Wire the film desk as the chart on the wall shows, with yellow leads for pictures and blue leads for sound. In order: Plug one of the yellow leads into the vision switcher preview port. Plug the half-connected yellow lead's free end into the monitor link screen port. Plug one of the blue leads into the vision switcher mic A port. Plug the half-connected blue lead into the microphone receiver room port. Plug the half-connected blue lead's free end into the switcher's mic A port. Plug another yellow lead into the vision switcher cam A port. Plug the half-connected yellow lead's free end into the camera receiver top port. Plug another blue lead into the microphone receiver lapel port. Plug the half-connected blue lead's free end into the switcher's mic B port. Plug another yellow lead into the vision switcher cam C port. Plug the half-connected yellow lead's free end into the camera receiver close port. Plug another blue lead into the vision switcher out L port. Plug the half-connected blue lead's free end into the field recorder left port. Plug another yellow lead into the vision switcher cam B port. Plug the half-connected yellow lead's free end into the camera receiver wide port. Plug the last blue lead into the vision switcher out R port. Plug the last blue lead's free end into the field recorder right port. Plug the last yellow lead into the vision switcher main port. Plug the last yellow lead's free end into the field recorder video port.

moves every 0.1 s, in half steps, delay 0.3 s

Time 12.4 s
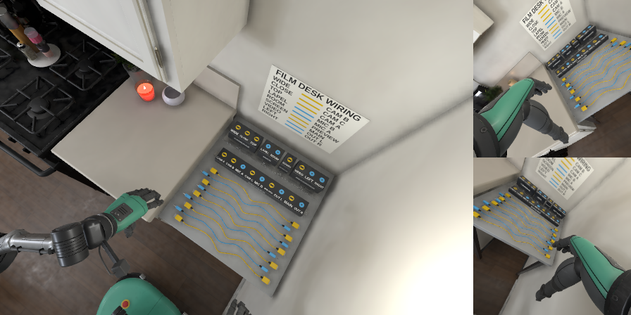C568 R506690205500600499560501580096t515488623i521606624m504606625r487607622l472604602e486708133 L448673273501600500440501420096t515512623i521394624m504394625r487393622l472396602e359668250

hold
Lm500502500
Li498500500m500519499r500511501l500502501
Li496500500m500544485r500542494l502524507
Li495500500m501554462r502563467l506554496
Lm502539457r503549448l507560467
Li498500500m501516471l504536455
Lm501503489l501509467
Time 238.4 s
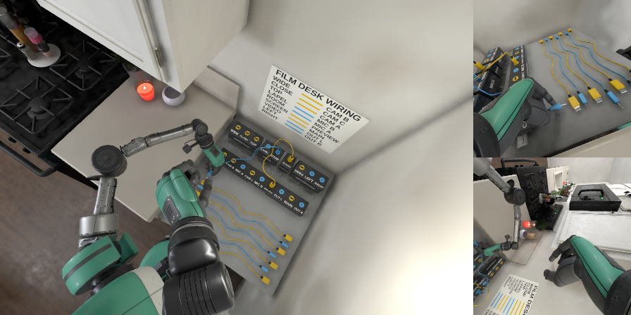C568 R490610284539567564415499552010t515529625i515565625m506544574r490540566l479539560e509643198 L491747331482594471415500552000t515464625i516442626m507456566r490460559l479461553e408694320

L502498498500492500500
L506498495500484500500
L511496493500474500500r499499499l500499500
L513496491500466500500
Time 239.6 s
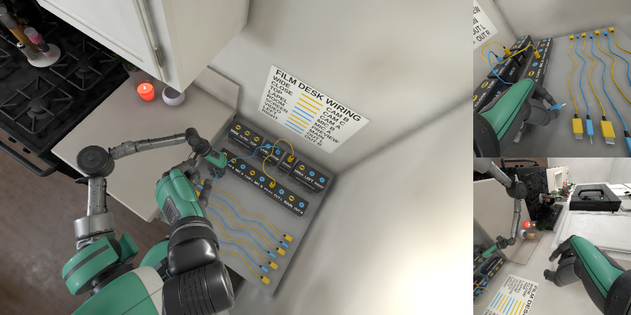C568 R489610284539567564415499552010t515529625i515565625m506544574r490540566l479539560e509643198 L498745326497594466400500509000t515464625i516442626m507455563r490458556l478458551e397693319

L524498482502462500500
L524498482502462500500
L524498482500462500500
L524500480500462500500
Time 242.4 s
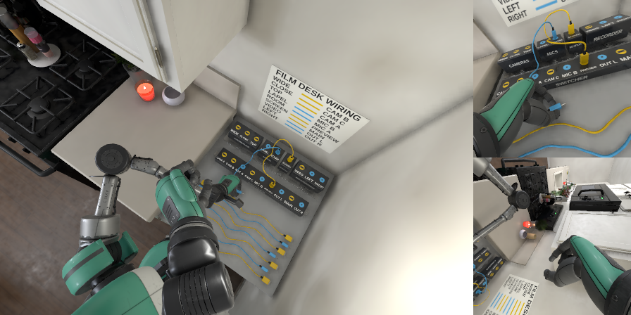C568 R490610284539567564415499552010t515529625i515565625m506544574r490540566l479539560e509643198 L521751311532594487461500408003t516466625i516440626m507455562r490457556l478458551e416683318

Lt499504500i499496500m500501504r500501503l501503504
L500500500m499501507r500503504l501502505
L498492502r500502504
L494482503498502496500t500496499i501503499m500500505r500501505l501500503
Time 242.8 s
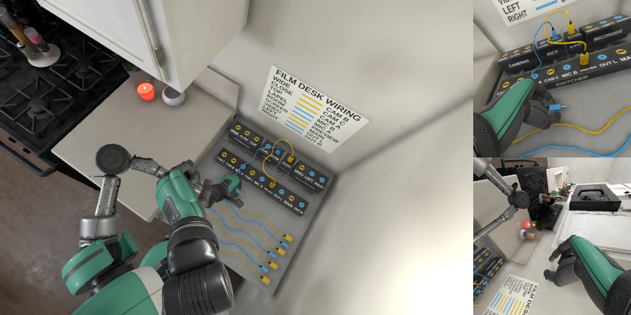C568 R489610284539567564415499552010t515529625i515565625m506544574r490540566l479539560e509643198 L521751311532594487461500408011t516471624i515435625m507456565r490458559l478459554e416683318

L487474509493508485500t501486497i502513497m500500501r500499501l501500500e450506504
L481474512486514475500t502479494i503520494m500500497r500499497l501500497e425518504
L474478518483516468500t500503501i500497501m500500501r500500501l500500501
L472482518483516468500i498491503r500500502l500500502
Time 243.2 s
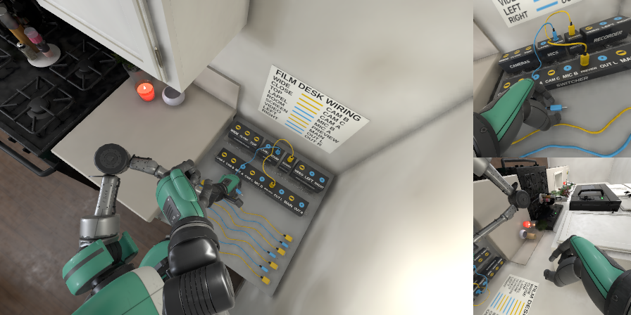C568 R490610284539567564415499552010t515529625i515565625m506544574r490540566l479539560e509643198 L520749311533593486461500408013t515473624i515433625m506457572r490460564l479461559e415682318

L477490516484514471500r500500502l500500502
L483494513486512475500i499497501r500500501
L489496507491508483500
L496496504
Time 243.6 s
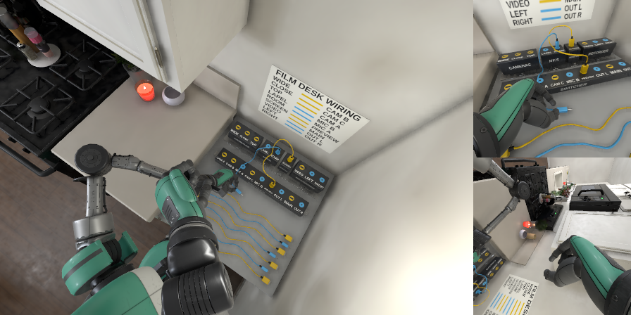C568 R489610284539567564415499552010t515529625i515565625m506544574r490540566l479539560e509643198 L516744314548583472451499413004t516467623i516439625m506457573r490460565l479461559e397688318

hold
hold
L508506497498508502500
L518512496498514502500
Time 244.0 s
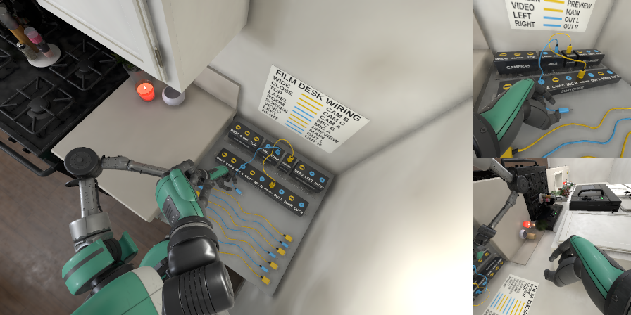C568 R489610284539567564415499552010t515529625i515565625m506544574r490540566l479539560e509643198 L514743316556574464446501416009t515471624i515436625m506457574r490460566l479461560e389693317

L523518494500518500500e526502506
L523522494500518500500
L516526495500516500500
L510526495500514500500
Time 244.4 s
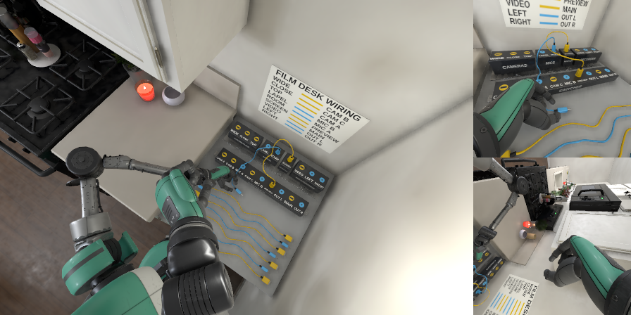C568 R489610284539567564415499552010t515529625i515565625m506544574r490540566l479539560e509643198 L515744315554574461442499419010t515471624i515436626m506457574r490460566l479461560e391692317

L506520497
L502512498
L500506498
hold
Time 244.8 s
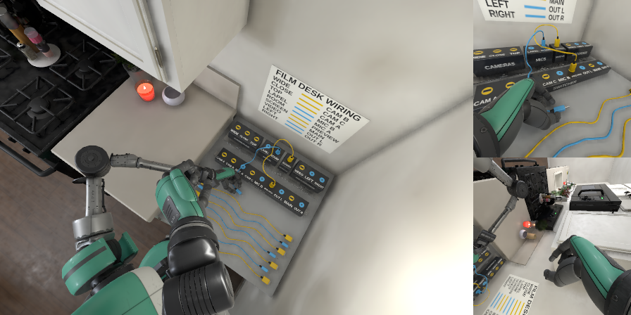C568 R490610284539567564415499552010t515529625i515565625m506544574r490540566l479539560e509643198 L519750314549574454432499426010t515471624i515436626m506457574r490460566l479461560e396693319

L500502500500502500500
Lt499497500i500503500
Lt500495500i501505500
Li501505500
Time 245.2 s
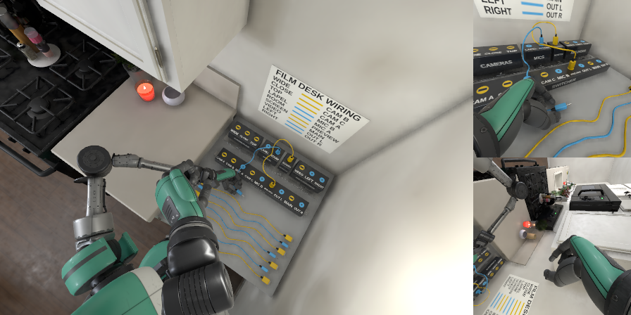C568 R489610284539567564415499552010t515529625i515565625m506544574r490540566l479539560e509643198 L519751313549574454432500427010t515471624i515436626m506457574r490460566l479461560e397693319

Lt500495500i501506500
Lt499496500i500505500
Lt499499500i500502500
Lt500486496i502514495m500500499r500500499l500500499
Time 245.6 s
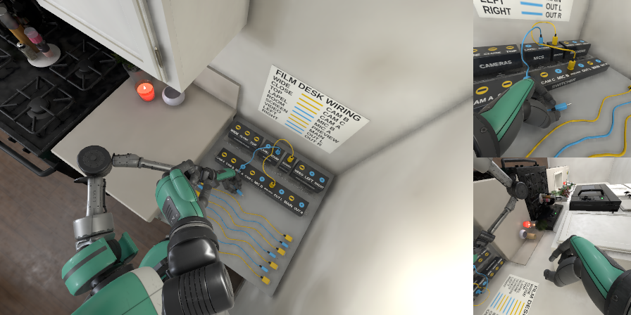C568 R489610284539567564415499552010t515529625i515565625m506544574r490540566l479539560e509643198 L519751313548574454431500428004t516467624i516440626m506457574r490460566l479461560e397693319

Lt502474489i505526488m500500497r500500497l500500497
L500500500t503466484i506533482l501500497
L500494500m500500497r500500497
L500486500m500500497r500500497l501499498
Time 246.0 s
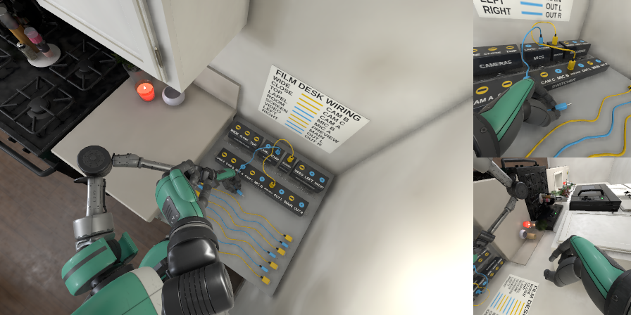C568 R489610284539567564415499552010t515529625i515565625m506544574r490540566l479539560e509643198 L519751313548574454431499428001t516466625i516443626m506457574r490460566l479461559e397693319

L500478500t502475489i504525488m500500497l501499498
L500474498t501483494i502518493m500500497r500500497l500500498
L500476498t501485495i502516494m500500497l500500498
L500480500m500500497r500499497l500500498
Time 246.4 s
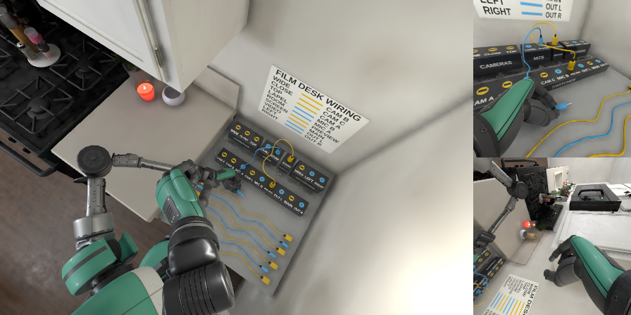C568 R490610284539567564415499552010t515529625i515565625m506544574r490540566l479539560e509643198 L519750313548574454431499428000t515464624i517444626m506457570r490460562l479461556e397693319

Lm500500497l500499498
hold
L500500500m500499498r500499499l500499499
hold
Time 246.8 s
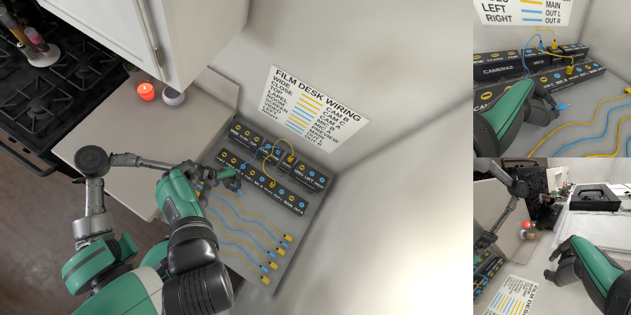C568 R489610284539567564415499552010t515529625i515565625m506544574r490540566l479539560e509643198 L519745313548574454431499428000t515465624i516443626m507456566r490460559l479460553e396691318

L500500500
L498508504r499499499l500499499
L493518507
L493524507500498500500
L496524504
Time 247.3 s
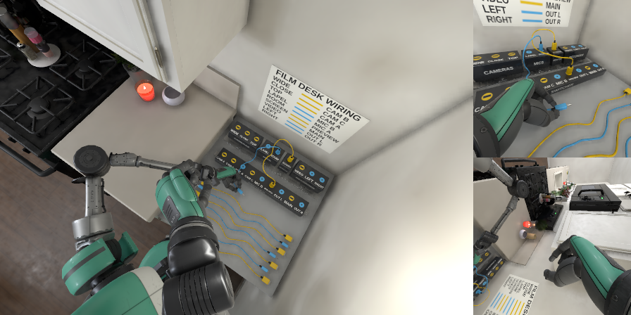C568 R490610284539567564415499552010t515529625i515565625m506544574r490540566l479539560e509643198 L519745313548574454431499428000t515465624i516443626m507455563r490458557l478459552e396691318

L498514500
L500504500t501488496i502513496r500499500
Lt501496499i501504499r500499500
Lt500501500i500499500r500501500
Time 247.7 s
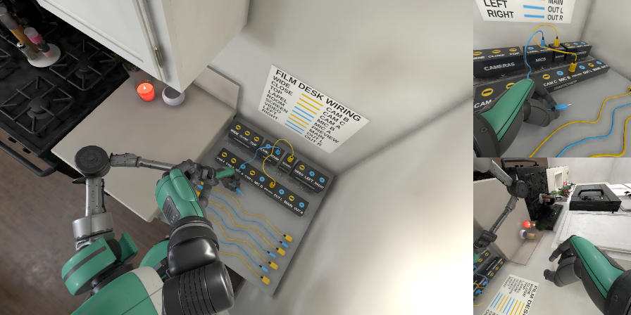C568 R489610284539567564415499552010t515529625i515565625m506544574r490540566l479539560e509643198 L518750315548574454432499427000t515465624i516443626m507455563r490458556l478458551e396693318

Lt500501500r500501500
Lt500502500i500498500
Lt500502500
Lt500505499i499494499m500500502r500500501l500501501
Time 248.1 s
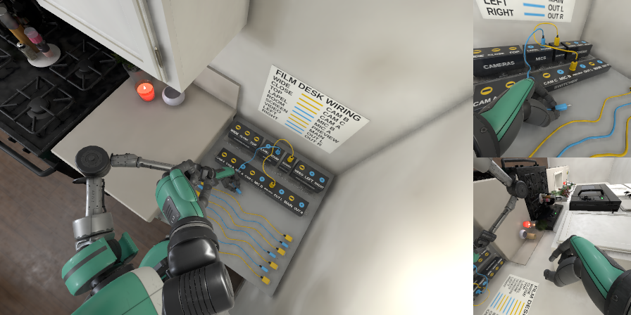C568 R490610284539567564415499552010t515529625i515565625m506544574r490540566l479539560e509643198 L518750315548574454432499427002t515466625i516442626m507455563r490457556l478458551e396693318

Lt500503499m500502504r500502503
Lt500502500m500501507r500501506l501502505
Lm500500504l501501503
L500496500m500500502r500500503l501501505
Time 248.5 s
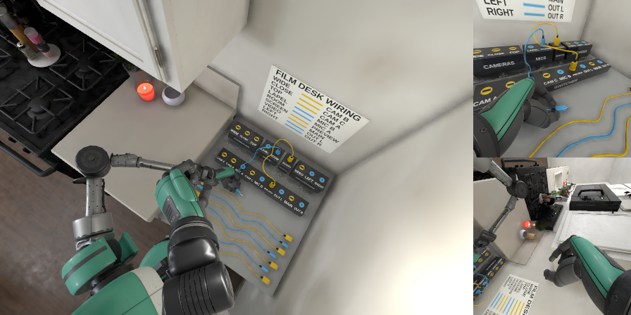C568 R490610284539567564415499552010t515529625i515565625m506544574r490540566l479539560e509643198 L518750315548574454432499427007t515469624i516440626m507455563r490458556l478458551e396693318

L496482504m500500502r500500502l500501504
L491464507r500500502l500501504
L483460513m500500502r500500502
L479468514m499500502r500500502
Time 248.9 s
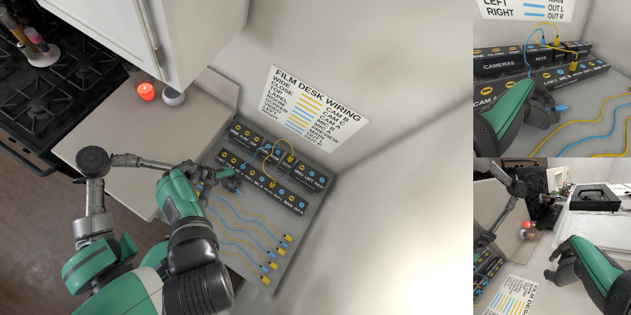C568 R490610284539567564415499552010t515529625i515565625m506544574r490540566l479539560e509643198 L518750315548574454432499427010t514471624i515435625m507457569r490459562l479460556e396693318

L485482509m499500502r500500502
Lm500500502
L500500500m500499502
hold
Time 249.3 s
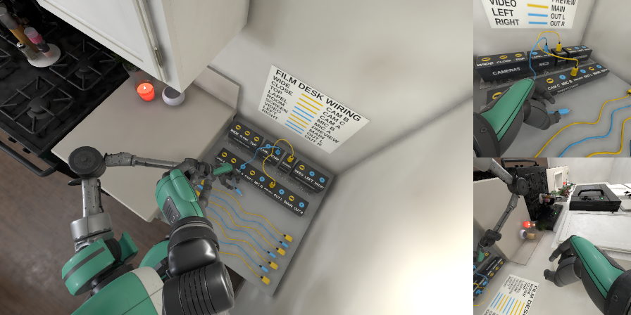C568 R489610284539567564415499552010t515529625i515565625m506544574r490540566l479539560e509643198 L515743317548574454432499427010t514471624i515435625m507457572r490460565l478461559e391693317

hold
hold
L506506495500504498500
L515512489500508498500
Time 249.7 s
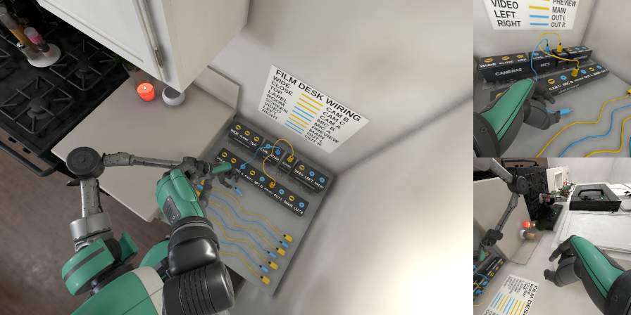C568 R490610284539567564415499552010t515529625i515565625m506544574r490540566l479539560e509643198 L515742318548574454432499427011t514471624i515435625m506456574r490460566l478461560e390693317

L521522486500512500500
L521528486500512500500
L515530487502510500500
L511528491502508498500
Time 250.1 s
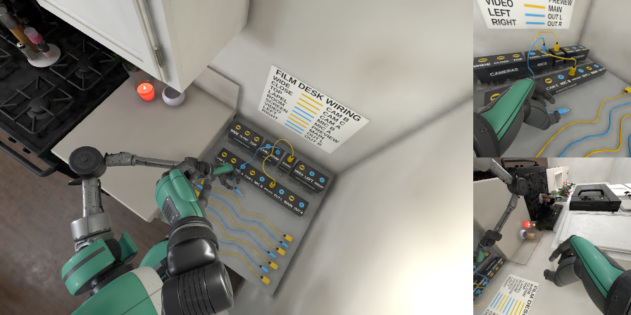C568 R489610284539567564415499552010t515529625i515565625m506544574r490540566l479539560e509643198 L517744316547574452429500430011t514471624i515435625m506456574r490460566l478461560e392693318

L506522495
L502516496
hold
hold
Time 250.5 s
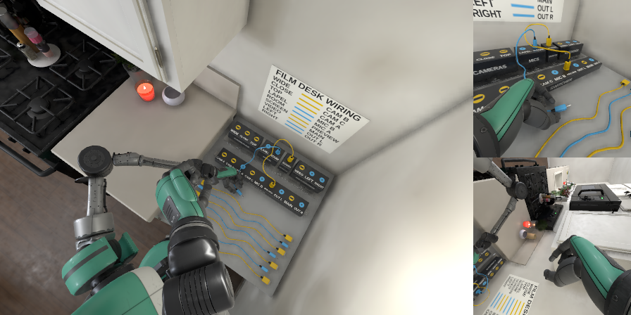C568 R490610284539567564415499552010t515529625i515565625m506544574r490540566l479539560e509643198 L520751314544574449424501435011t514471624i515435625m506456574r490460566l478461560e397694319

Lt499498500i500502500
Lt499496500i500504500
Li500505500
Lt498495500i500505500
Lt498495500i500505500
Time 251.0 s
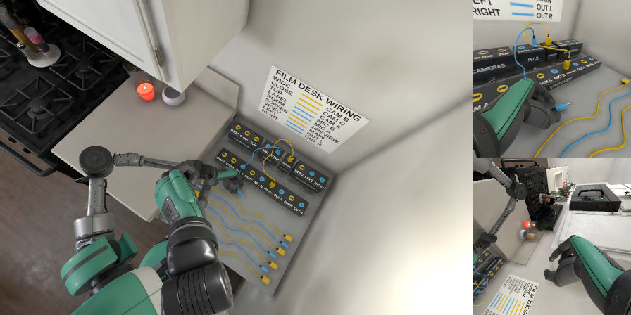C568 R489610284539567564415499552010t515529625i515565625m506544574r490540566l479539560e509643198 L520751314544574450424501435009t516470624i515435625m506456574r490460566l478461560e398694319

Lt499495500i501506500
Lt498498499i500502499
Lt500485495i503515495m500500499r500500499l501500499
Lt501473489i505526489m500500497r500500497l501500497
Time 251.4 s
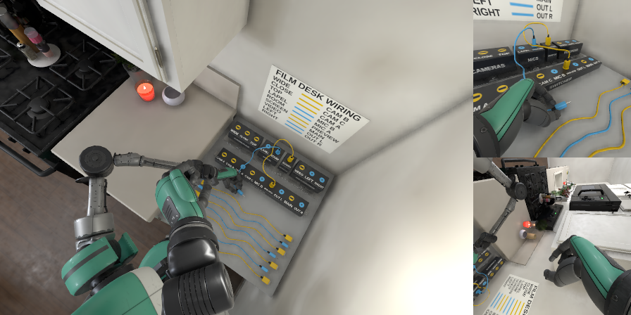C568 R489610284539567564415499552010t515529625i515565625m506544574r490540566l479539560e509643198 L520751313544574450424501435003t517466625i516440626m506456574r490460566l478461560e398694319

Lt502466484i506532483
L500504500500500502500t502466484m500500497r500500497l501500497
L500498500t501477489i504521489m500500497r500500497l501499497
L500490500t502475488i505522488m500500497
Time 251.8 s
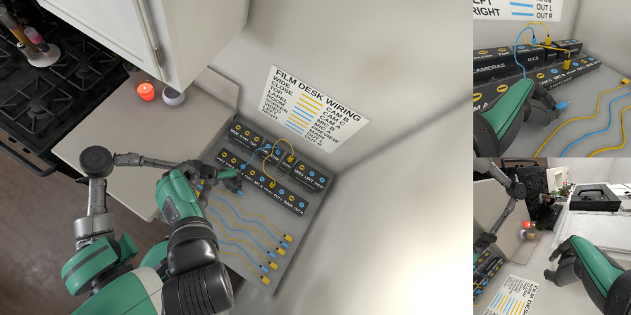C568 R489610284539567564415499552010t515529625i515565625m506544574r490540566l479539560e509643198 L520751313544574450424501435000t517465625i516444625m506456573r490460565l479461558e398694319

L500482500t498502501i499496502m500500504r500500504l500500504
L500476500t499499502i500500502
L500476500t499498501r500500504
L500480500t500495500i501505499m500500502
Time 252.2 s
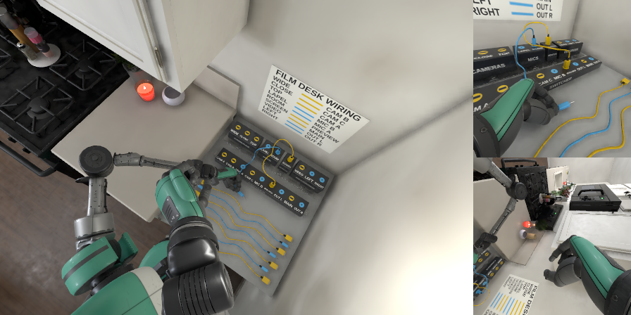C568 R489610284539567564415499552010t515529625i515565625m506544574r490540566l479539560e509643198 L520751314543574449424501435000t516458623i517449624m506456569r490460561l479460555e398694319

L500488500t500494499i501506498
Lt501489496i502511496m500500499r500500499
Lt502480491i503520491m500500497r500500497l500500498
Lt503471485i505529485m500500497l500500497
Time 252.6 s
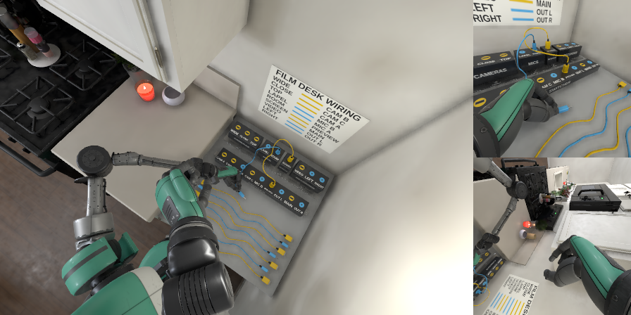C568 R489610284539567564415499552010t515529625i515565625m506544574r490540566l479539560e509643198 L520746314544574449424501435000t515459625i517447626m506456574r490460566l479461559e397693319

Lt502478489i503523489m500500497r500500497l501500497
Lt503483492i503518492
Lt503494496i502508496m500501500r499500500l501500500
Lt501508499i500493500m500500503r500500502l500500502
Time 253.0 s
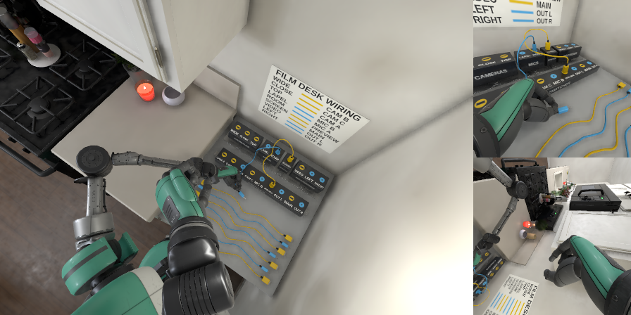C568 R490610284539567564415499552010t515529625i515565625m506544574r490540566l479539560e509643198 L520746314544574449424501435000t514456624i518448626m506456571r490460563l479461557e397693319

Lt501515500i499485501m500500504r500499503l500500503
Li498485501r500500502l500500502
Li499492501r500500502l500500502
Ll500500501
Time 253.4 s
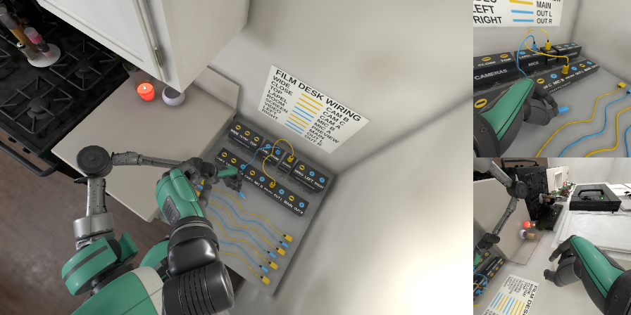C568 R490610284539567564415499552010t515529625i515565625m506544574r490540566l479539560e509643198 L520746314544574449424501435000t515461623i517445625m506457572r490460563l479461557e397693319

Lt500500501i499500500
L498496502t500499500
L489492511t500499500
L482490521
L480490522
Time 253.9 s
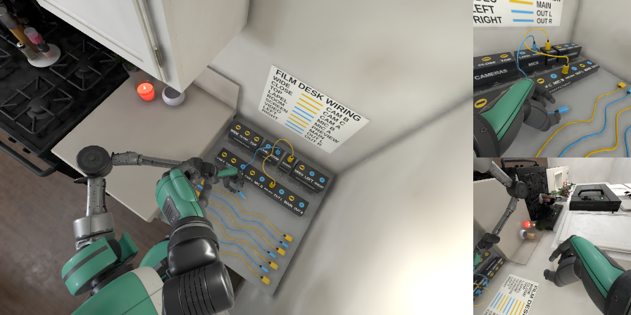C568 R490610284539567564415499552010t515529625i515565625m506544574r490540566l479539560e509643198 L520746314544574449424501435013t515473624i516434626m506456574r490460566l479461560e397693319

L482490519498500500500
L491494511t500499500
L498498504
hold
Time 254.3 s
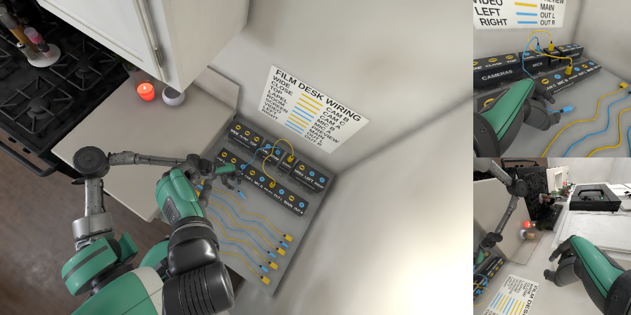C568 R490610284539567564415499552010t515529625i515565625m506544574r490540566l479539560e509643198 L517744316543575450424501435011t515472624i515434626m506456574r490460566l479461560e394694318

hold
hold
L504490494
L511482487500498500500
L518478475502496500500
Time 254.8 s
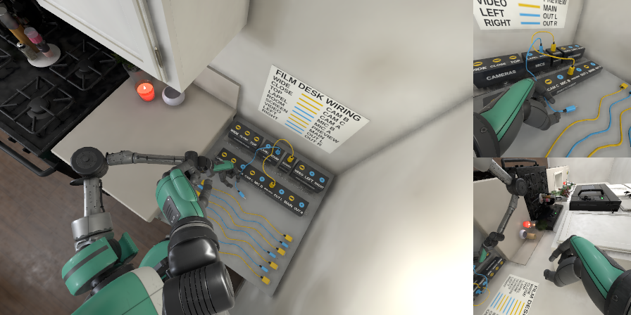C568 R490610284539567564415499552010t515529625i515565625m506544574r490540566l479539560e509643198 L516744318543574449424500435011t515471624i515434626m506456574r490460566l479461560e393695318

L525484468502496500500
L525500468500496500500
L522520472500496500500e526492504
L516536481e522498504
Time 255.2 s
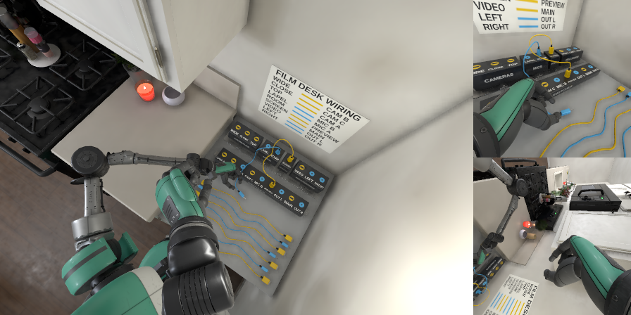C568 R489610284539567564415499552010t515529625i515565625m506544574r490540566l479539560e509643198 L518740315544574450425500434011t515471624i515434626m506456574r490460566l479461560e394693318

L509540489500498500500e516506503
L502538496e510510503
L500532498e512504501
L500524498e508502501
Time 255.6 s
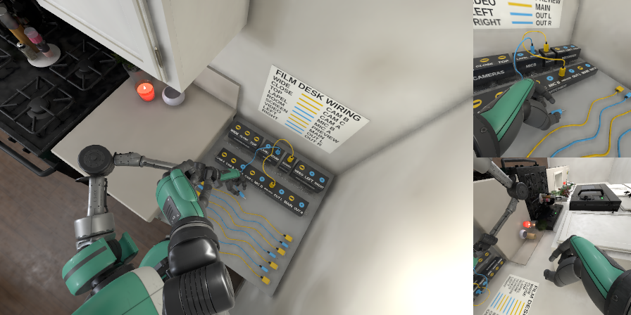C568 R490610284539567564415499552010t515529625i515565625m506544574r490540566l479539560e509643198 L523745310545575451426500432010t515471624i515434626m506456574r490460566l479461560e399692319

L500512500e506502501
L498510500e498510502
Li500501499e500504500
hold
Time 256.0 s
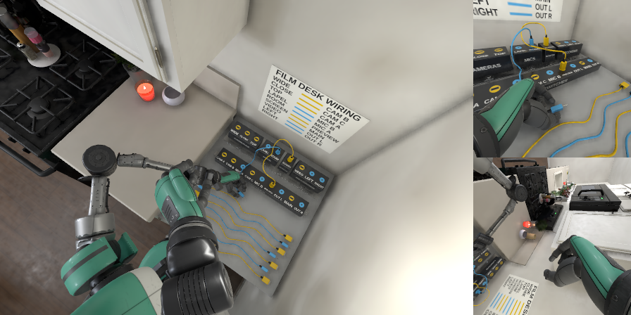C568 R489610284539567564415499552010t515529625i515565625m506544574r490540566l479539560e510643198 L523751310546574451427500432010t515471624i515434626m506456574r490460566l479461560e401692319

hold
Lt500498500i500503499
Lt501487497i502514496m500500498r500500498l500500498
Lt502476492i504524491m500500497r500500497
